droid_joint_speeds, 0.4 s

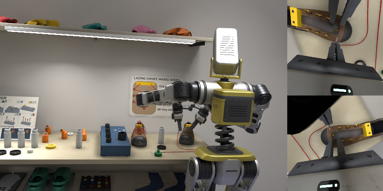R joints 38 21 -52 110 40 -83 -9, 434 8 115, 32 42 -85, 92 -36 17, 13. L joints 70 35 -83 100 74 -74 -48, 454 82 105, 10 -22 -97, -92 36 -18, 4. Torso joints 453. Base. Camera -1269 656 554, 98 -17 -13, -17 -98 6

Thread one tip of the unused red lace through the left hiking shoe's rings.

[-0.01, -0.03, -0.03, -0.05, -0.04, 0.04, 0.00, 0.88, 0.00, -0.08, 0.00, -0.09, 0.00, 0.00, -0.01, 1.00, 0.000, 0.000, 0.000, 0.000]
